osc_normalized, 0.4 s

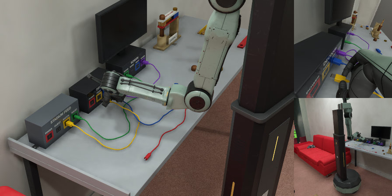R 560 123 35, 38 11 -92, 26 -97 0, 4, tips 21 39 129, 24 70 131, 8 54 76, -13 52 68. Base. Camera -642 1056 1073, 60 -58 -56, -70 -72 0

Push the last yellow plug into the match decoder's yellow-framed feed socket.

[0.052, -0.004, 0.008, -0.045, -0.005, -0.097, 1.00, 0.000, 0.000, 0.000, 0.000, 0.000, 0.000, 0.000, 0.000, 0.000, 0.000, 0.000, 0.000, 0.000, 0.000, 0.000]
